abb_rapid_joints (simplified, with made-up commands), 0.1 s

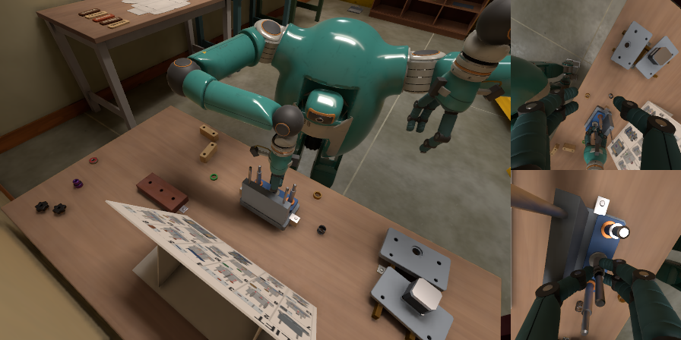R joints 90 46 -71 112 -92 89 78, 397 -65 99, 1 0 -100, -99 -11 -1, 4, tips 0 -10 143, 12 12 146, -12 11 146. L joints 111 83 -59 121 -55 105 83, 320 224 333, -1 0 -100, 98 21 -1, 50, tips 0 34 146, 12 -33 147, -12 -33 146. Torso joints 473. Base. Camera 851 4 682, -63 -19 -75, -34 94 6
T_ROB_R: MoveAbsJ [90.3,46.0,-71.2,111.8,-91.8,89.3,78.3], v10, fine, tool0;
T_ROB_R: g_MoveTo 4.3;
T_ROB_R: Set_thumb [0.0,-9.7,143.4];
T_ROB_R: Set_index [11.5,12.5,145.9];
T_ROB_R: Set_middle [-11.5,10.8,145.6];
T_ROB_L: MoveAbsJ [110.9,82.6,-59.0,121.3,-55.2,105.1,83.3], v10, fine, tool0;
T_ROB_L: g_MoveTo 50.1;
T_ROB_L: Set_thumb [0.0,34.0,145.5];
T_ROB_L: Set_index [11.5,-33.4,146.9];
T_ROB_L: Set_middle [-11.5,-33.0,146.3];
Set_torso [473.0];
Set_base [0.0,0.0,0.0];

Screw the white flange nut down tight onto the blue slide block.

T_ROB_R: MoveAbsJ [90.3,46.5,-71.7,112.4,-91.9,88.9,103.2], v40, fine, tool0;
T_ROB_R: g_MoveTo 0.0;
T_ROB_R: Set_thumb [0.0,15.3,129.1];
T_ROB_R: Set_index [11.5,-9.1,135.4];
T_ROB_R: Set_middle [-11.5,-10.3,135.0];
T_ROB_L: MoveAbsJ [111.1,82.5,-58.9,121.2,-55.1,105.2,83.4], v20, fine, tool0;
T_ROB_L: g_MoveTo 49.6;
T_ROB_L: Set_thumb [0.0,33.3,145.2];
T_ROB_L: Set_index [11.5,-33.3,147.0];
T_ROB_L: Set_middle [-11.5,-32.3,146.5];
Set_base [0.2,-0.1,0.0];
